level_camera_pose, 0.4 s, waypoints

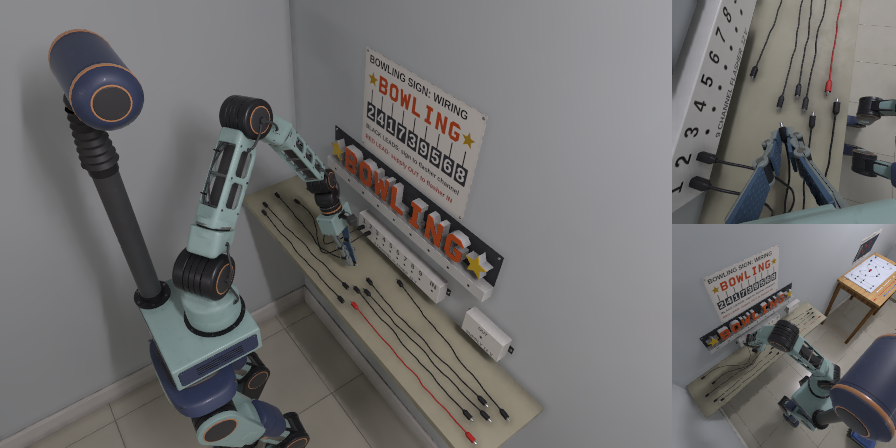R 50 1134 1057, 31 93 -18, -50 0 -86, 11. Base. Camera 1205, 0 68 73, 100 -1 0
R512784514531593482450500414011 B500500500

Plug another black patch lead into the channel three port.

R516777518536593499498500400000
